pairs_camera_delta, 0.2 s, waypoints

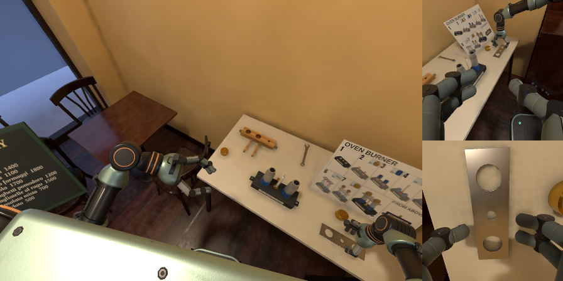R 585 424 738, 0 60 80, 55 -67 50, 54, tips 0 -36 133, 12 35 134, -12 35 134. L -9 117 516, 88 34 32, -14 85 -50, 42, tips 0 30 146, 12 -29 147, -12 -29 147. Base. Head 12 53. Camera 884, 0 -60 -80

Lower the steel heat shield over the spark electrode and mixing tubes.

R: position x=-2 y=+17 z=+20 rotation rx=+0.2 ry=-0.3 rz=+0.3 grip=+1 thumb thumb_x=+0 thumb_y=+0 thumb_z=+1 index index_x=+0 index_y=-1 index_z=+0 middle middle_x=+0 middle_y=+0 middle_z=+0 | L: position x=-1 y=-1 z=+1 grip=+1 thumb thumb_x=+0 thumb_y=+0 thumb_z=+0 index index_x=+0 index_y=+0 index_z=+0 middle middle_x=+0 middle_y=+0 middle_z=+0 | base forward=+0 left=+0 turn_left=+0.0 | head pan=-0.1 tilt=+0.0
